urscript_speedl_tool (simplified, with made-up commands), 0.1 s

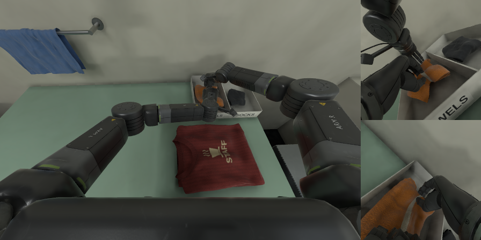R 172 534 597, -1 100 6, -22 -6 97, 6, tips 17 41 122, 20 62 126, 4 61 125, -13 56 122, -28 57 109. L 175 511 475, 12 88 47, -22 48 -85, 6, tips 18 -41 122, 21 -63 126, 4 -62 126, -12 -56 122, -27 -57 109. Base. Head 0 54. Camera 575, 0 84 55, 100 0 0

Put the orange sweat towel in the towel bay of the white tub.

right: speedl(in_tool([0.003, 0.009, -0.063, 0.00, 0.00, 0.00]), a=5)
right: rq_move(255)
right: set_thumb([0.000, 0.000, 0.000])
right: set_index([0.000, 0.000, 0.000])
right: set_middle([0.000, 0.000, 0.000])
right: set_ring([0.000, 0.000, 0.000])
right: set_little([0.000, 0.000, 0.000])
left: speedl(in_tool([0.000, -0.031, -0.047, 0.00, 0.00, 0.00]), a=5)
left: rq_move(255)
left: set_thumb([0.000, 0.000, 0.000])
left: set_index([0.000, 0.000, 0.000])
left: set_middle([0.000, 0.000, 0.000])
left: set_ring([0.000, 0.000, 0.000])
left: set_little([0.000, 0.000, 0.000])
set_base([0.000, 0.000, 0.00])
set_head([0.00, 0.00])
